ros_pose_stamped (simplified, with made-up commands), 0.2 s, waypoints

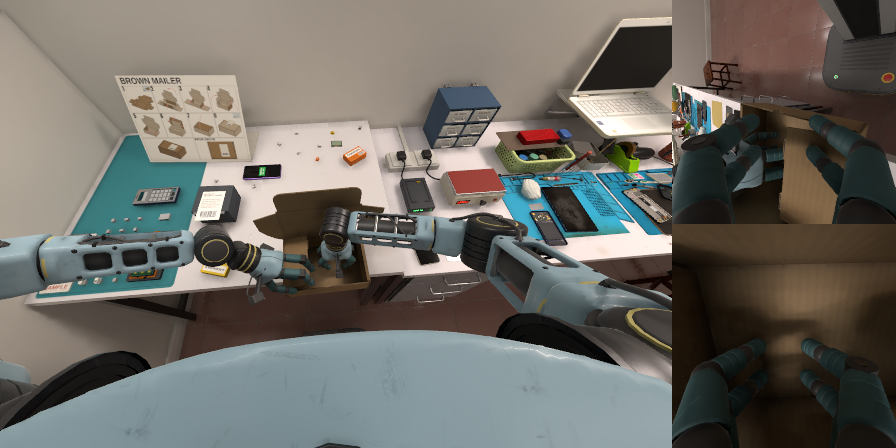R 367 -27 817, 0 0 -100, -2 100 0, 33, tips 19 -25 131, 19 25 131, -19 25 131, -19 -25 131. L 283 69 929, -15 -66 -73, -9 75 -66, 48, tips 19 32 131, 19 -32 131, -19 -33 131, -19 32 131. Base. Camera 117 -4 1486, 50 -4 -87, -8 -100 0
right_pose: {position: {x: 0.3672, y: -0.0266, z: 0.8175}, orientation: {x: 0.011, y: -1.000, z: 0.000, w: 0.001}}
right_gripper: {position: 0.0335}
right_thumb: {thumb_x: 0.0186, thumb_y: -0.0250, thumb_z: 0.1311}
right_index: {index_x: 0.0186, index_y: 0.0246, index_z: 0.1310}
right_middle: {middle_x: -0.0186, middle_y: 0.0250, middle_z: 0.1309}
right_ring: {ring_x: -0.0186, ring_y: -0.0247, ring_z: 0.1308}
left_pose: {position: {x: 0.2828, y: 0.0691, z: 0.9288}, orientation: {x: 0.015, y: -0.931, z: 0.355, w: 0.086}}
left_gripper: {position: 0.0483}
left_thumb: {thumb_x: 0.0187, thumb_y: 0.0323, thumb_z: 0.1310}
left_index: {index_x: 0.0186, index_y: -0.0322, index_z: 0.1311}
left_middle: {middle_x: -0.0186, middle_y: -0.0325, middle_z: 0.1308}
left_ring: {ring_x: -0.0186, ring_y: 0.0320, ring_z: 0.1305}
base: {forward: 0.0000, left: 0.0000, turn_left: 0.000}

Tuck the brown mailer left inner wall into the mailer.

right_pose: {position: {x: 0.3669, y: -0.0283, z: 0.8090}, orientation: {x: 0.009, y: -1.000, z: 0.000, w: 0.000}}
right_gripper: {position: 0.0374}
right_thumb: {thumb_x: 0.0185, thumb_y: -0.0243, thumb_z: 0.1318}
right_index: {index_x: 0.0186, index_y: 0.0290, index_z: 0.1321}
right_middle: {middle_x: -0.0186, middle_y: 0.0258, middle_z: 0.1313}
right_ring: {ring_x: -0.0186, ring_y: -0.0254, ring_z: 0.1314}
left_pose: {position: {x: 0.2781, y: 0.0965, z: 0.9376}, orientation: {x: 0.015, y: -0.930, z: 0.356, w: 0.084}}
left_gripper: {position: 0.0484}
left_thumb: {thumb_x: 0.0187, thumb_y: 0.0325, thumb_z: 0.1310}
left_index: {index_x: 0.0186, index_y: -0.0324, index_z: 0.1311}
left_middle: {middle_x: -0.0186, middle_y: -0.0327, middle_z: 0.1308}
left_ring: {ring_x: -0.0186, ring_y: 0.0312, ring_z: 0.1302}
base: {forward: 0.0000, left: -0.0001, turn_left: 0.000}
